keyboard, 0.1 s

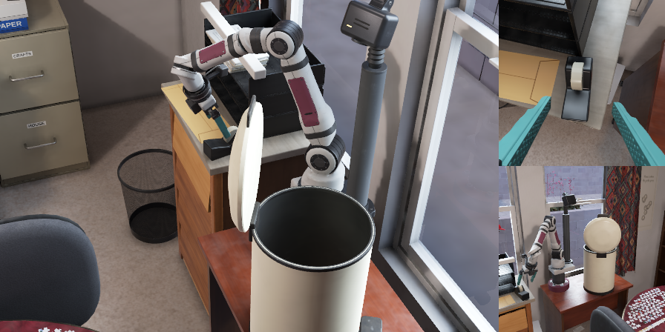R -71 1108 1609, 30 90 32, 53 13 -84, 80. Camera 1224, 1 61 79, 100 -1 0

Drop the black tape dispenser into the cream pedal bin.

> d1 f4 w3 i1 q1
